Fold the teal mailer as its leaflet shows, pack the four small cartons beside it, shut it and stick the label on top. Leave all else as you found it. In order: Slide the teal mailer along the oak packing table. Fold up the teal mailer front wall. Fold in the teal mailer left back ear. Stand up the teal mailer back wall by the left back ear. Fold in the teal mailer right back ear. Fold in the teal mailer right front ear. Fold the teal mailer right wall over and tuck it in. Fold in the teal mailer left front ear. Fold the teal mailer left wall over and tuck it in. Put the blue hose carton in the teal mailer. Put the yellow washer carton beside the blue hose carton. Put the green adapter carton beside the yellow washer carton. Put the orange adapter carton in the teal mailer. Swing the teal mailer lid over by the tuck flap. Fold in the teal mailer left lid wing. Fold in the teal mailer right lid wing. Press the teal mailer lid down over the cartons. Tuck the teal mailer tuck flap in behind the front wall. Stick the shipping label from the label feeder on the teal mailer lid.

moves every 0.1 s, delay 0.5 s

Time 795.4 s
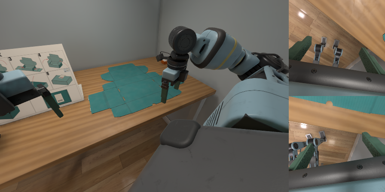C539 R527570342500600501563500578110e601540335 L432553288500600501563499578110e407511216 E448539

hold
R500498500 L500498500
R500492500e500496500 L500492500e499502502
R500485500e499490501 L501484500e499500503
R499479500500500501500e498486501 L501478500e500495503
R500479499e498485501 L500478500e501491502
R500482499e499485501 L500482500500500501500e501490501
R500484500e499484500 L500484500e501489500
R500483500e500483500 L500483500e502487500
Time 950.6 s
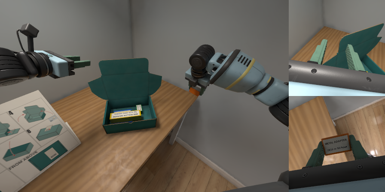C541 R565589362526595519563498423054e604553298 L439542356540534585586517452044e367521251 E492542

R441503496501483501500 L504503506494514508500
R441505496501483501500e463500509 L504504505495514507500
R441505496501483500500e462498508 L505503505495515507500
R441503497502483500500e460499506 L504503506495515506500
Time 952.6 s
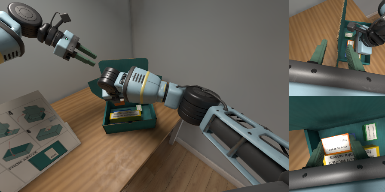C541 R466602357495592539599499514054e539557306 L445546366568569524513521403044e392525279 E492542

hold
R505513499e507505501
R509527498e511512501
R507535498e508517498
R502534499499500501500e501517496
R499529499
R499522500500500500512
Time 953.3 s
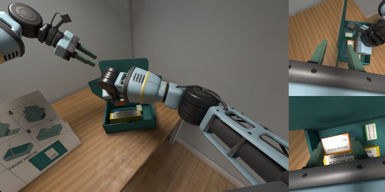C541 R466602357495592539599500514054e540557306 L445547366568569524514521403044e391525279 E492542

R500512500
R501504500
hold
hold
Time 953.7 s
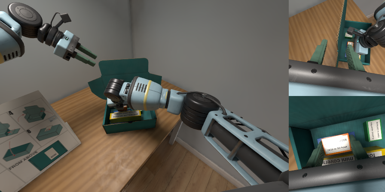C541 R468617357495592538599500513054e541565305 L445547366568569524514521403044e391525279 E492542

hold
R500478500
R501456500500498500497
R505444498499489501500e518473511
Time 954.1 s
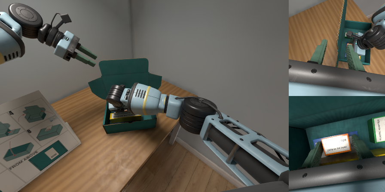C541 R468622357495592539599500513066e541566305 L445547366568569524514521403044e391525279 E492542

R512446493497479501497e531474512
R524449490498472502500e547480510
R533454487499469503497e557486506
R538456487500468504500e558488502
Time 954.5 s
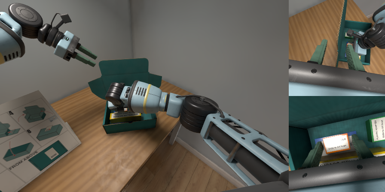C541 R468612357494592539599500515064e542562306 L445547366568569524514521403044e391525279 E492542

R538457490502468504497
R538456498504468505500
R537455506505468506497
R535455515507469507500
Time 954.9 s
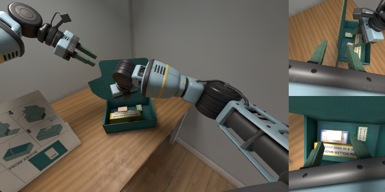C541 R476592353480592533589503545058e554554309 L445546366568569524514521403044e392525279 E492542

R532457523508470508497
R529459531510471509500
R526461535511472510497
R521466535512475509500
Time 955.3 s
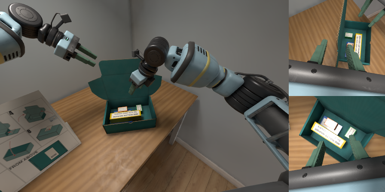C541 R494570351458588522553505585052e582549308 L445547366568569524514521403044e391525279 E492542

R514474533512479508497
R502488525510484507500
R493501517508489505500
R492505509505494503500
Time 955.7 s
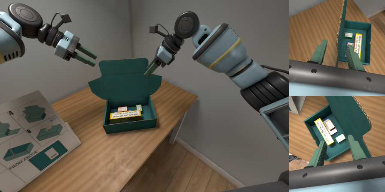C541 R506554361441580513517497598046e587546307 L445547366568569524514521403044e391525279 E492542

hold
hold
hold
Le502494500
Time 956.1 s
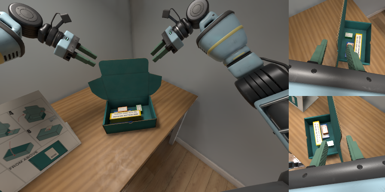C541 R510546374429570505488481597043e578542309 L445547366568569524514521403044e391525279 E492542

Le503488498
Le503485498
Le504480497
Le503484496
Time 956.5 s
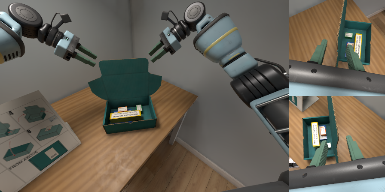C541 R509546374428569505487479597043e577542309 L445547366568569524514521403044e391525279 E492542

Le503489498
Le504488498
L499501501
hold
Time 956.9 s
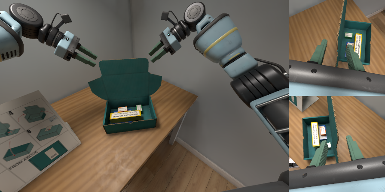C541 R509546374428569505487479597043e578542309 L445546366568569524513521403044e392520278 E492542

hold
hold
R487511502 L512512503
R474522503500500500460 L524523507500500500460e506517511
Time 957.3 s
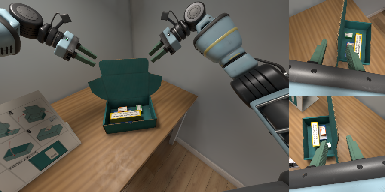C541 R509546374428569505487479597043e578542309 L444546366568569525514521403044e394516277 E492542

R469527503500500500460 L527527510500500500460e508522513
R474522504500500500461 L521521509500500500460e508520512
R485513502 L514512505e505513507
R495504498 L505504500e499507502
R499502490e512505499 L503501491e489505495
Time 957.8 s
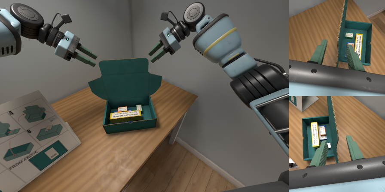C541 R505550375428569505487479597043e574544310 L448550367568569524513521403044e395519280 E492542

R500503482502500500500 L504502483501500500500e480504488
R501505478510499501500 L504504479509500502500e469501480
R501507477517499503500 L504506478517500503500e465500474
R500508477521499504500 L504506478520501503500e468498473
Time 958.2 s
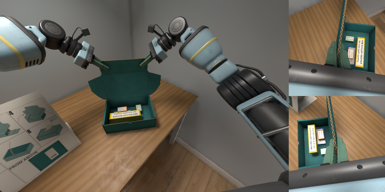C541 R497557376428569505487480597003e570546310 L455557370568569524513521403003e397525283 E492542

R500509479522498504500 L504508481521501503500
R499510482522498504500 L503509484521501503500
R499510483522498504500 L503509484521501503500
R499511483521498504500 L503510485521500503500
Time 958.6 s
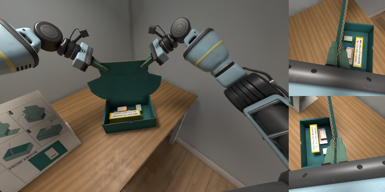C541 R498557369427568512488470595002e583552307 L456557363567567532513531406002e385526275 E492542

R499510486519497504500 L502509488518501502500
R498508491515497503500 L502508492514501502500
R497507496512497503500 L502507496511501501500
R497506497511497503500 L502507497510502501500
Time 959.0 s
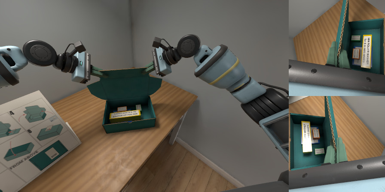C541 R499559361425558534490441580002e597561301 L457560356564557552511560421002e375525265 E492542

R497506496511497502500 L502507497510502501500
R497506496511498502500 L503507497510502501500
R497506496513498503500 L503507497512502501500
R497507497517497503500 L503508497516502502500
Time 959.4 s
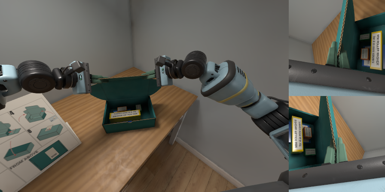C541 R499562357424544547493421561002e603567296 L458562351561543566508579440002e372523260 E492542

R497508497520497504500 L503509497519502502500
R497508496522498504500 L504509497521503503500
R497508497523498504500 L504509498522503503500
R497507497524498504500 L504509499523503503500
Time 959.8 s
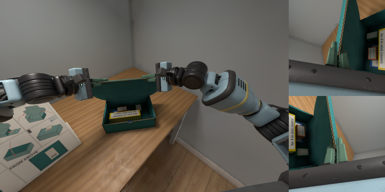C541 R500563356423534554494412547002e605573292 L458563350560533573506589454002e368539258 E492542

R497507498524498504500 L504509499523503503500
R496506498524498504500 L504509500523502503500
R496506499525498504500 L505508500524502503500
R496506500526499505500 L505508501526502503500
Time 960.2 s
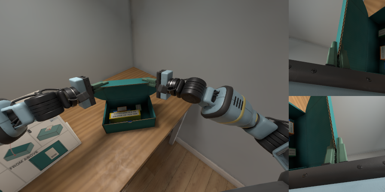C541 R500566355422513561498402518002e606583285 L458566349559512580502599483002e367562254 E492542

R496506501528499505500 L504509502527501504500
R495506501527499505500 L504509503526500503500
R498496496494501498500 L498497496500500499500 B500500500
L498500498497500499500
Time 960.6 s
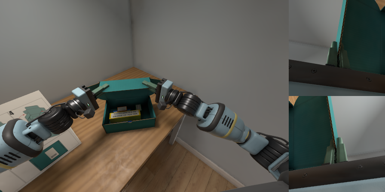C541 R500569355421489560502401484002e603595278 L458569349560488579497598518002e375587247 E492542

B500500499
R497502499500500501500 L497500499497500500500
R498501500
L498499500498500500500
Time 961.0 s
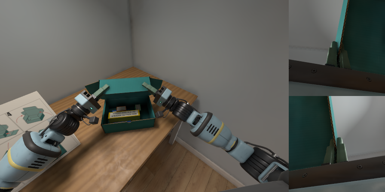C541 R499572356422466552508412454003e596602274 L457569350562474574493592538004e382599243 E492542

hold
hold
hold
hold
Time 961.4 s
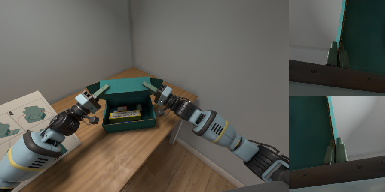C541 R500570356421475556505406465002e600599276 L458569350562474574494593537002e383599244 E492542

hold
hold
Le499500501
hold
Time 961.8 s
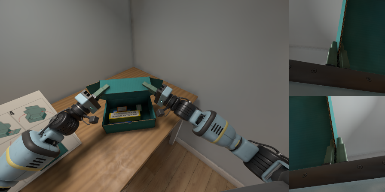C541 R500570356421475557505406466002e600599276 L458569350562476575494593535002e382597245 E492542

hold
Le500499500
hold
Le500499500
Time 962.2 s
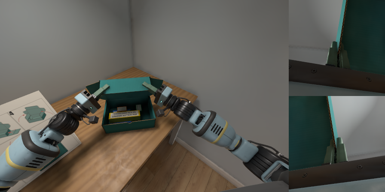C541 R500570356421475557505406466002e600599276 L458569350562476575494593535002e382597245 E492542

L500500500
Le499499500
Le499499501
Le499498501
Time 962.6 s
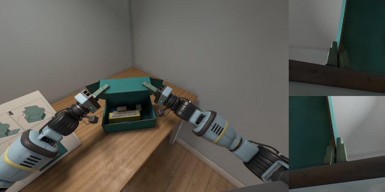C541 R500570356421475557505406466002e600599276 L458569350562476575494593535002e381596245 E492542

Le499498501
Le498498501
Le498498501
Le498497501
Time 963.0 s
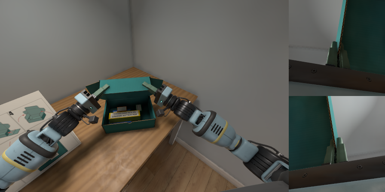C541 R500570356421475557505406466002e600599276 L458569350562476575494593535002e381596245 E492542

L500499500e497496501
Le496494502
Le494491503
Le491486505
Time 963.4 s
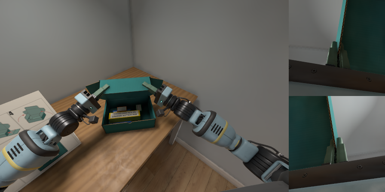C541 R500570356421475557505406466002e600599276 L458569350562476575494593535002e380595246 E492542

Le488479507
Le487474508
L500499500500500500500e489477508
Le494488504
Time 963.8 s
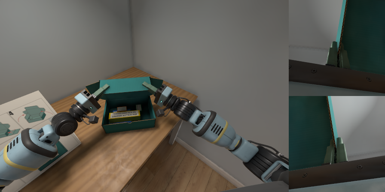C541 R500570356422475557505406466002e600599276 L458569350562476575494593535002e379592246 E492542

hold
hold
hold
Le499497501
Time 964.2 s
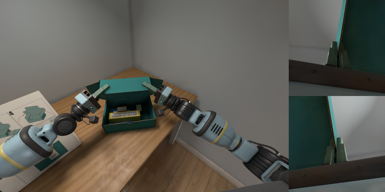C541 R500570356422475557505406466002e600599276 L458569350562475575494593536002e375586249 E492542

Le496489504
Le493482506
Le493480507
L500499500500500500500e494480507
Le495479507
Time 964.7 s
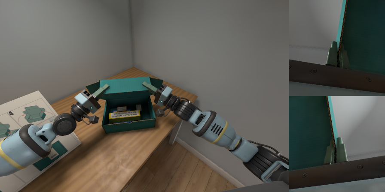C541 R500570356422475557505406466002e600599276 L458569350562476575494593535002e374583250 E492542

Le496479508
L500500500e497480508
Le498481507
Le498480507
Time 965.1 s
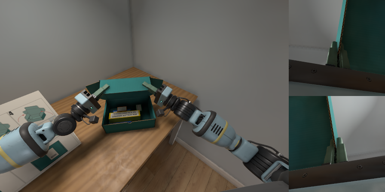C541 R500570356422475557505406466002e600599276 L458569350562475575494593535002e372577252 E492542

Le499485506
L500500500
hold
hold
